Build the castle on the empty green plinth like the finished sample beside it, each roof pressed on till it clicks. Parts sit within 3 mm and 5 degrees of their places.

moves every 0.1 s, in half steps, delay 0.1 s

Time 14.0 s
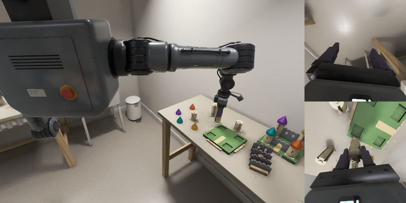C530 R605637432500600500461500408037e574533373 L346663473500600500400500505094e366614384

R558504418500486500500
R558504418500488500500
R553504424500488500500
R544504438500490500500
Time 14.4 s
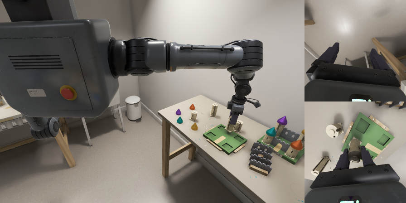C530 R618638414500600500471500404037e575530366 L346663473500600500400500505094e366614384

R534508453500492500500
R520516473498494499500
R507522488
R501514498500498500500
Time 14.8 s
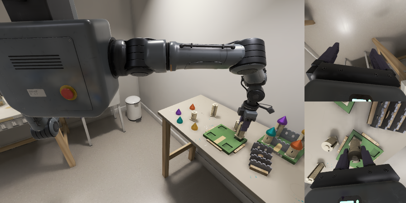C530 R624641405500600500477500403037e575531367 L346663473500600500400500505094e366614384

hold
hold
hold
hold
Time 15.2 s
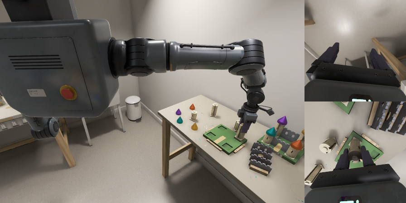C530 R624642405500600500477500403037e575531367 L346663473500600500400500505094e366614384

R500504500
R500508500
R498510499
R498510499
R500510500
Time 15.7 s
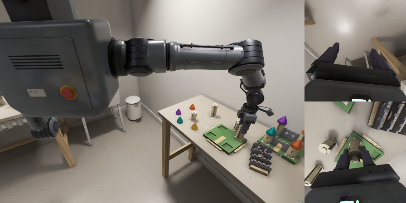C530 R624644405500600500477500403037e575532368 L346663473500600500400500505094e366614384

R500508500
R500504500
hold
hold
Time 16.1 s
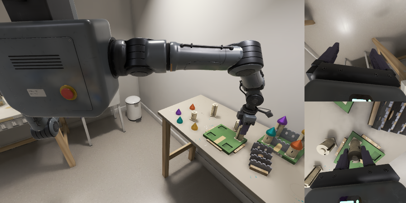C530 R624645405500600500477500403037e575532368 L346663473500600500400500505094e366614384

R500502500500500500525
hold
hold
hold
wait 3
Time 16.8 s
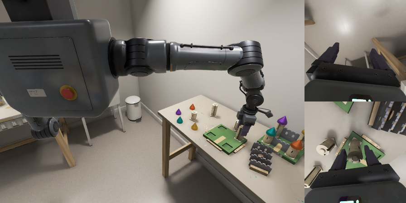C530 R624645405500600500477500403062e575532368 L346663473500600500400500505094e366614384

hold
R500492500
R500472500
R502452501500502500500
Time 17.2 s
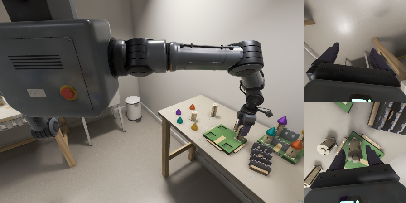C530 R624643405500600500477500403062e575531367 L346663473500600500400500505094e366614384

R504440501498506496500e499484470
R508442509498510490500e498490475
R515460526496516483500
R522482542492520478500
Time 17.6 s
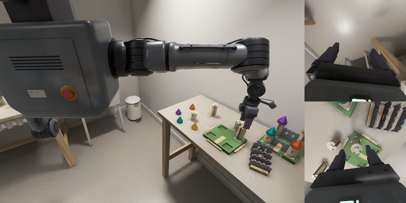C530 R626631408507600498469500405062e574529362 L346663472500600500400500505094e366614384

R526500550491522477500
R529508550490524478500
R528516547488524477500
R526522547488524477500
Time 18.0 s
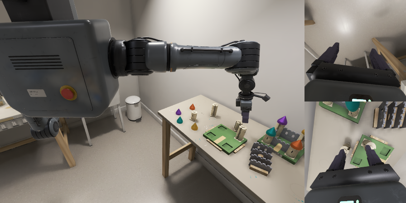C530 R632632418523597487453500412062e574534376 L346663473500600500400500505094e366614384

R524530543487524478500
R520534535485522480500
R512532520488516483500
R505526507492512488500
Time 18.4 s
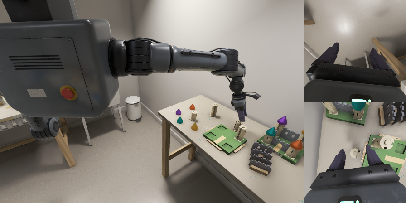C530 R636639426534591474439500420062e570543395 L346663473500600500400500505094e366614384

R504516498
hold
hold
hold
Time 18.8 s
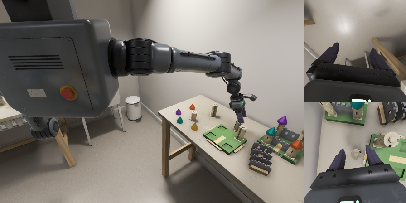C530 R637641426535589472437500422062e568546398 L346663473500600500400500505094e366614384

R500514500
R500532500
R500544500
R499548502
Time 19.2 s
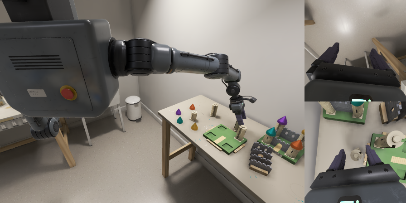C530 R637646426535589472437500422062e567548400 L346663473500600500400500505094e366614384

R500540500
R500528500
R500514500
hold
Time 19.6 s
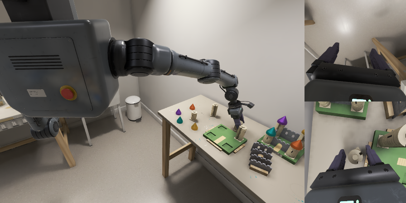C530 R637654426535589472437500422062e562556406 L346663473500600500400500505094e366614384

hold
R500500500501500498460
R500500500501500498460
R501500498500500500460
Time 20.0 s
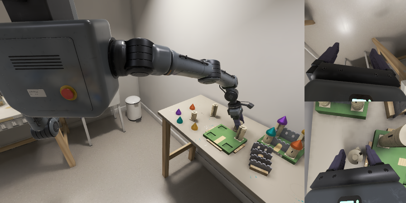C530 R637654426535589472437501422062e563555404 L346663473500600500400500505094e366614384

hold
R499500502500500500460
R500500500500500500460
R500498500500498500500
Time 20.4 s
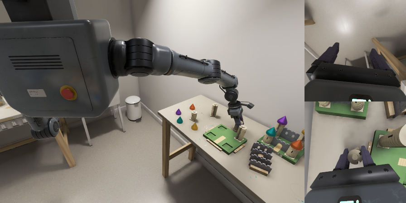C530 R637654426535589472437500422037e562555405 L346663473500600500400500505094e366614384

R502488501500490500500
R502474501500482500500
R499468502500474500500
R492472501500466500500
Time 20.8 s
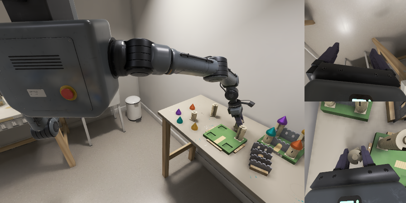C530 R637649426539589477448500415037e568548396 L346663473500600500400500505094e366614384

R486480498500464500500
R480486496500464500500
R474492497500464500500
R473496495502464501500
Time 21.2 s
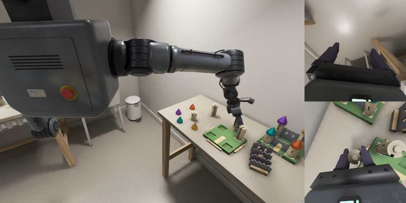C530 R632646426544589488474500404037e573540382 L346663473500600500400500505094e366614384

R473500495500464503500
R474500497499464502500
R473498498500464500500
R473498495500464500500
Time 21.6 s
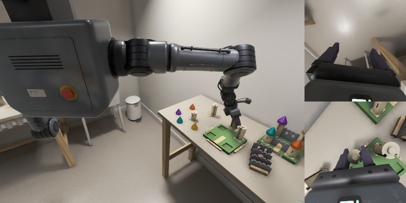C530 R627646425545589499498500400037e574536374 L346663473500600500400500505094e366614384

R471498494500464500500
R473500495502466501500
R471500497502464501500
R471498497500464500500e498484465
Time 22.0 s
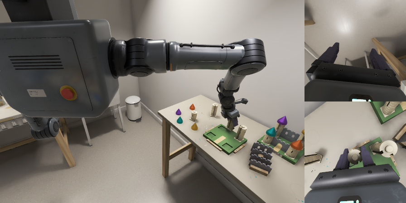C530 R620646424543589513528500404037e574529364 L346663473500600500400500505094e366614384

R471498494500464500500e498484467
R471498497500464500500e496484468
R471498497500464500500
R470500496502464501500
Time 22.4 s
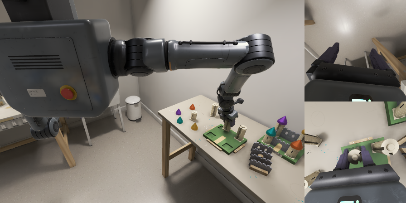C530 R613645423538589524554500416037e574526358 L346663473500600500400500505094e366614384

R470500493500464500500
R470498496500464500500
R470498496500466500500
R470498496502466501500
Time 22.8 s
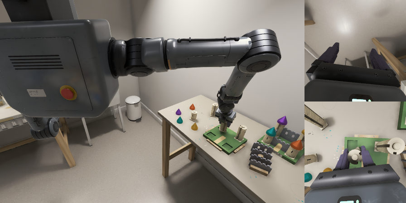C530 R606645422530589533574500433037e573523353 L346663473500600500400500505094e366614384

R470498493502464501500
R468500494500464500500
R470500493500464500500
R468498494500464500500
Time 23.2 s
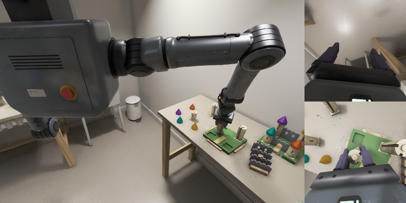C530 R599645420520589541590500456037e572520351 L346663473500600500400500505094e366614384

R470498493500464500500
R470500493500464500500
R470498493500464500500
R470498493499466502500
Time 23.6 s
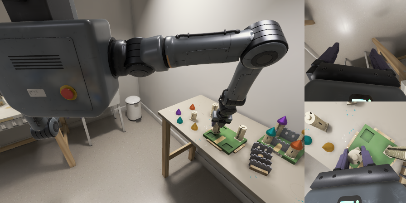C530 R593645419508589544599500483037e572518350 L346663473500600500400500505094e366614384

R468502494499466502500
R470506493500464500500e500504497
R478514495502468501500e502510501
R490520497502474501500e506514518
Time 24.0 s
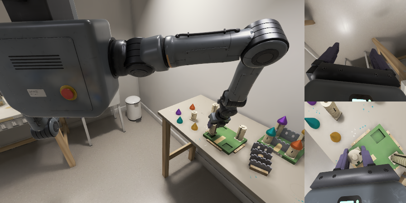C530 R586646417496589545600501509037e572519351 L346663473500600500400500505094e366614384

R496514499500484500500e504508514
hold
hold
hold
R502500501
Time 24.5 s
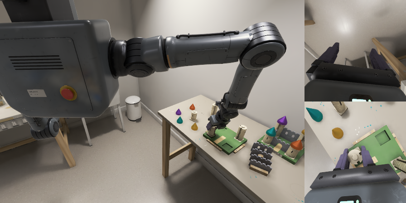C530 R586648417492589544599501516037e572520352 L346663473500600500400500505094e366614384

R503504500
R501508498498500499500
R501510498
R500510500
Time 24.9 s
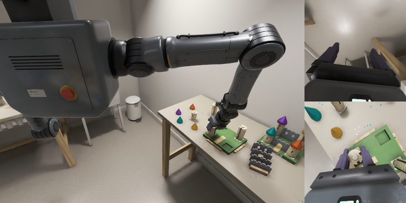C530 R586650417493590544599500516037e573521353 L346663473500600500400500505094e366614384

R500510500
R500510500
hold
hold
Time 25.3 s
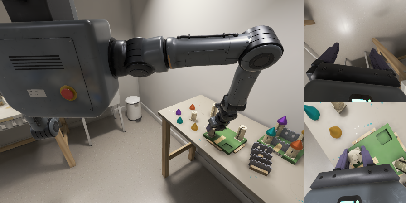C530 R586651417493590544599500516037e573522354 L346663473500600500400500505094e366614384

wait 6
R501500498500500500525
hold
hold
hold
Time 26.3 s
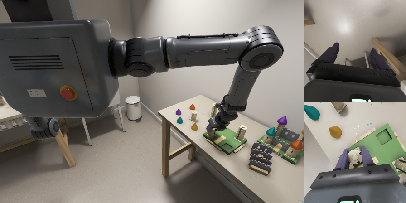C530 R586651417493589544599500516047e573522354 L346663473500600500400500505094e366614384

hold
hold
R500486500
R500462500
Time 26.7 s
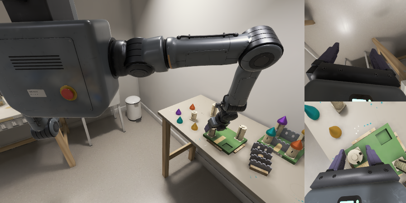C530 R586650417493589544599500516062e573521354 L346663473500600500400500505094e366614384

R502444501500504500500
R503436505500508500500
R511442525500516500500
R523456550500526500500
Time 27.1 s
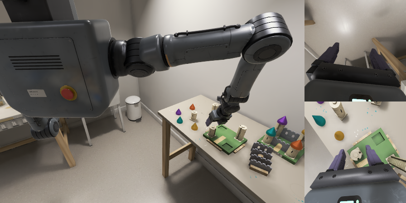C530 R588637419496590544600500509062e570514347 L346663472500600500400500505094e366614384

R532470571500532500500
R537484578500536500500
R540492580500538500500
R540494580500536500500
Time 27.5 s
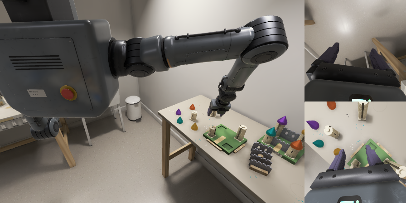C530 R595633435508590544598500482062e572518353 L346663473500600500400500505094e366614384

R539494582500536500500
R538496579500536500500
R538494579501536498500
R540494580500536497500
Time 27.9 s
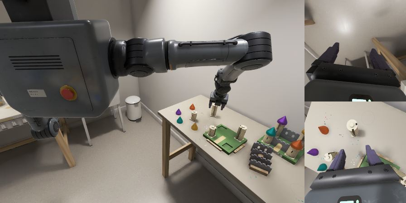C530 R604632453519589540590501456062e574528365 L346663473500600500400500505094e366614384

R538496579498536499500
R535498576500536500500
R529506558501530498500
R517516535500520497500
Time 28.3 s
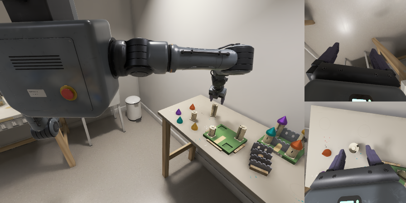C530 R611632469529589534575500434062e574538380 L346663473500600500400500505094e366614384

R508518515498510499500
R503508505500504500500
R502502501
hold
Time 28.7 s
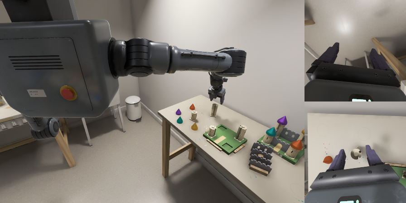C530 R613634471531589532572500431062e573540384 L346663473500600500400500505094e366614384

hold
R499516502
R499532502
R497544500e496512515
R500548500e494514516
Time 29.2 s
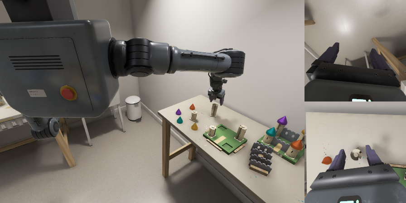C530 R612639472531589532572500431062e572542386 L346663473500600500400500505094e366614384

R502540501e493514512
R501530498
R498516499
hold
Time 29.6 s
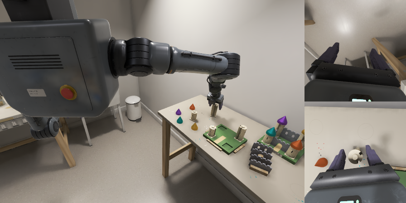C530 R612647472531589532572500431062e571545389 L346663473500600500400500505094e366613384

hold
hold
R500500500500498500460
R500500500500498500460
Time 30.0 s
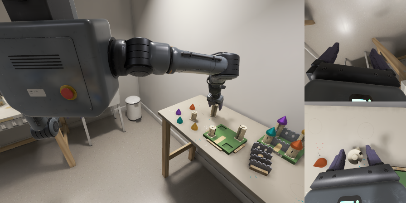C530 R612647472531589532572500431062e571545388 L346663473500600500400500505094e366613384

R500500500500500500460
hold
R500500500500500500460
R500500500500500500460
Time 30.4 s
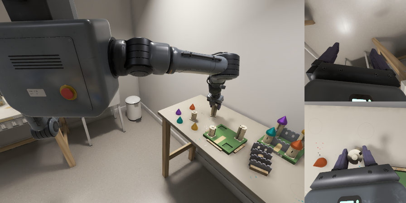C530 R612647472531589532573500431038e571545388 L346663473500600500400500505094e366613384

R500500500500500500490
R500500500500500500490
R501498498500502500490
R501480493500508500500
R501462480500514500500
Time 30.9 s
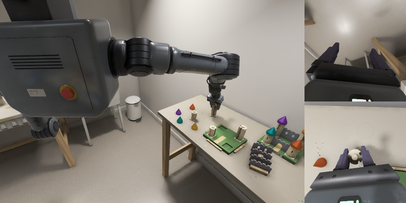C530 R612646471532589532571500429037e571544388 L346663473500600500400500505094e366613384

R504460454500524500500
R502470429500532500500
R501484415500536500500
R501492412500536500500
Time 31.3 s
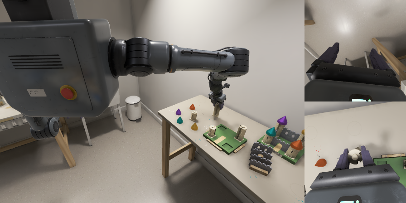C530 R613639457538589524553500415037e574537378 L346663473500600500400500505094e366613384

R501496412500536500500
R500498409499536502500
R501500412499534502500
R501502420500532500500
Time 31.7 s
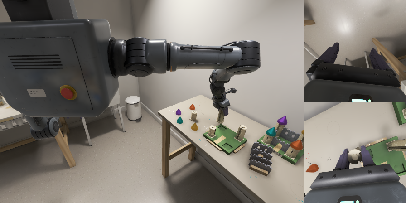C530 R613638439543589514531500405037e575532371 L346663473500600500400500505094e366613384

R501512443500526500500
R500520469500516500500
R499514489
R500504497498502499500
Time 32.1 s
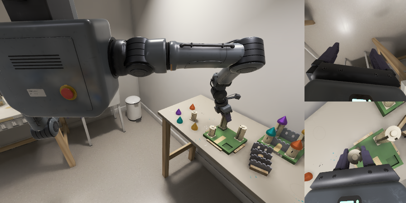C530 R613641429545589507515500401037e575530367 L346663473500600500400500505094e366613384

hold
hold
R499500502
R499504502502498501500
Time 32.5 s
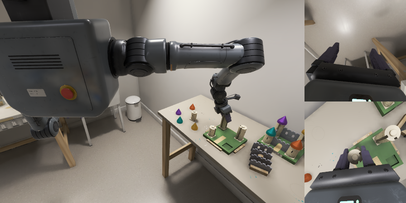C530 R613641429545589506515499401037e575530368 L346663473500600500400500505094e366613384

R499508502
R500508500
R500508503
R502510501
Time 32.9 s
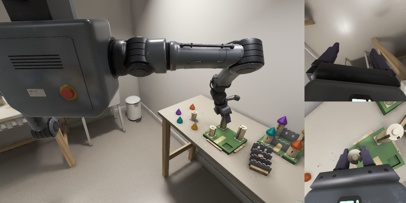C530 R613643429545589507516500401037e575531368 L346663473500600500400500505094e366613384

R500510500
hold
hold
R500502500500500500525
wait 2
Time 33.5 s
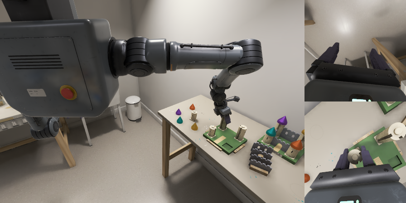C530 R613644429544589507516500401037e575531369 L346663473500600500400500505094e366613384

hold
hold
hold
hold
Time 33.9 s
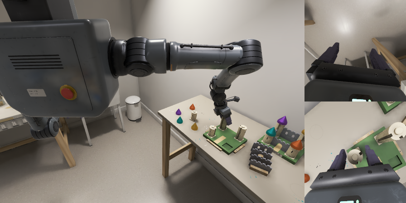C530 R613645429544589507516500401062e575531369 L346663473500600500400500505094e366613384

hold
R500496500
R500476500
R500456500
R500446500499500502500
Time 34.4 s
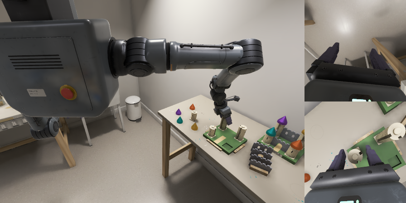C530 R613641429544589507516500401062e575529367 L346663473500600500400500505094e366613384

R495448503499500504500e499486476
R477466518501504508500
R457488529498506514500
R437504544496508520500
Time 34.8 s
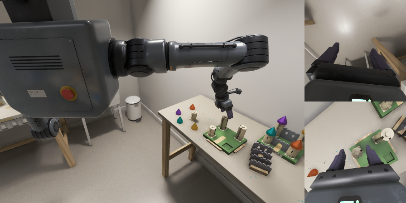C530 R609632431540591506514501401062e575528366 L346663472500600500400500505094e366614384

R424512557496510523500
R416518560498510524500
R413520560497510526500
R416518560498510527500
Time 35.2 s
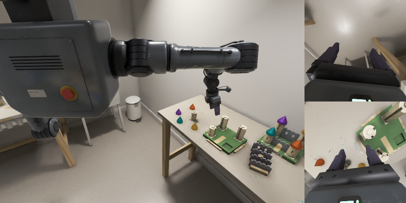C530 R592635443524597502507500400062e574536378 L346663473500600500400500505094e366614384

R417516559499510526500
R425518552499510523500
R436520546499508520500
R459522531501506514500
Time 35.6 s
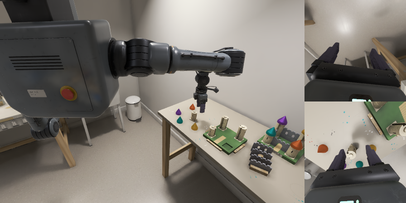C530 R575639455505600500500500400062e571543389 L346663473500600500400500505094e366614384

R479522516501502508500
R492516504
hold
hold
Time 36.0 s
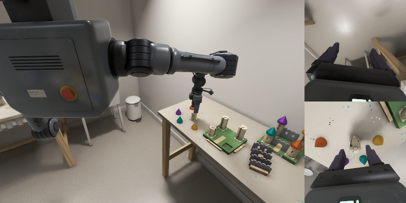C530 R570643459500600500498500400062e570545392 L346663473500600500400500505094e366614384

hold
hold
R500514500500502500500
R500530500e497504510
R500542500
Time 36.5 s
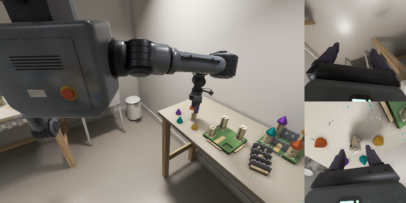C530 R570645458500600500497500400062e570545393 L346663473500600500400500505094e366614384

R500544503
R500538500
R498528499
R501514498
